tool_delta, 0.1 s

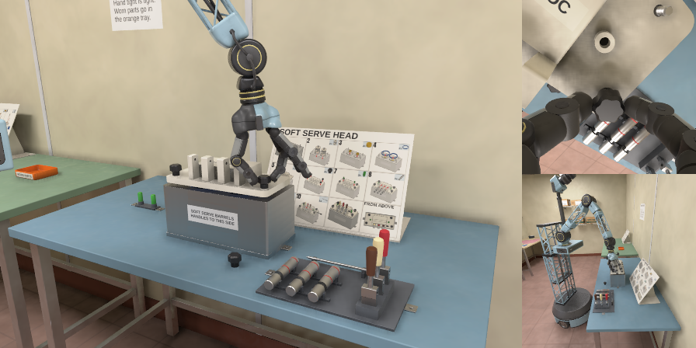R -1 279 1012, 11 99 1, 98 -11 14, 28, tips 0 -27 176, 30 96 176, 0 24 178, -30 99 175. Base. Camera 486, -1 26 96, 100 3 0

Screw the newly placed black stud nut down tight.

R499499500500505461506t500496500i500500500m500503500r500500500 B500500500
